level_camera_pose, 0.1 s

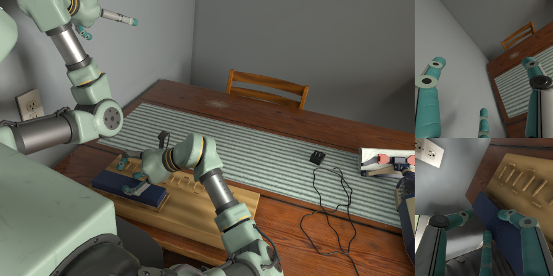R -166 565 654, -77 58 25, 55 81 -18, 51, tips 0 -29 146, 27 23 148, -27 24 148. L -253 202 878, 27 31 91, 94 10 -32, 142, tips 0 82 147, 71 -41 147, -71 -41 147. Camera 675, 5 55 84, 100 -9 0
R458641414423558525555581482051t500500500i500500500m500500500 L437550469527531591594510468142t500500500i500500500m500500500

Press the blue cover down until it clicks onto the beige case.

R458641413422558525555582482045i498493498m501494499
